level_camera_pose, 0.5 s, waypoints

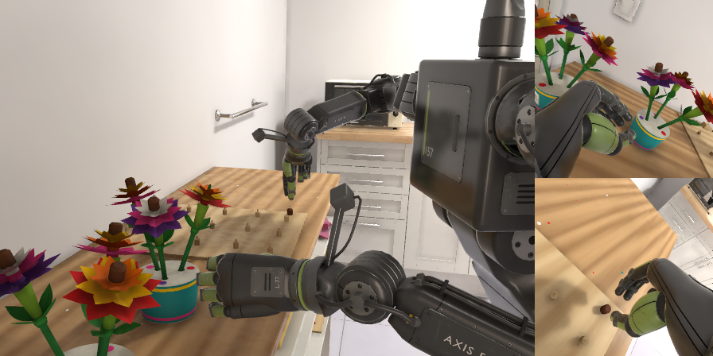R 67 351 1297, 1 100 0, -2 0 100, 23, tips 15 28 124, 24 65 125, 6 66 125, -10 40 66, -21 39 60. L -51 288 644, -36 40 84, 93 16 32, 11, tips 15 -34 124, 21 -60 125, 4 -60 125, -12 -60 122, -28 -62 109. Base. Camera 419, 0 23 97, 100 -1 0
R517588574501600500498500600023t500500500i500500500m500500500r500500500l500500500 L487572411464540584593516532011t500500500i500500500m500500500r500500500l500500500 B500500500

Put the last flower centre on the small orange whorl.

R517590574501600500500500600023t500501500l500500499
